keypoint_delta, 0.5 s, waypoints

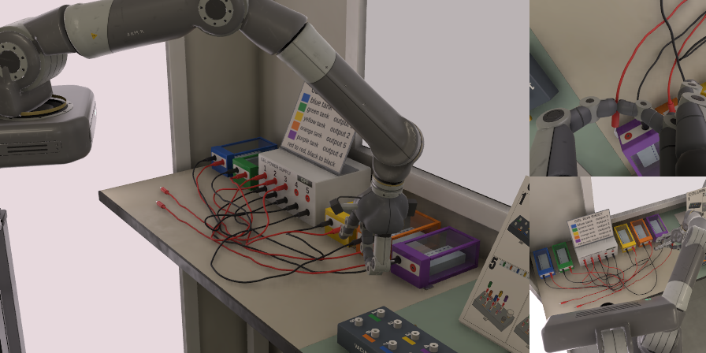R 196 733 1398, -12 97 19, -11 -20 97, 0, tips 0 -13 158, 30 102 174, 0 8 160, -30 95 176. Base. Camera 1590, -1 36 93, 100 1 0

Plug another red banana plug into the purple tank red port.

R551528514481498497467495492t500505497i500507495m500491495r500500500 B500500500
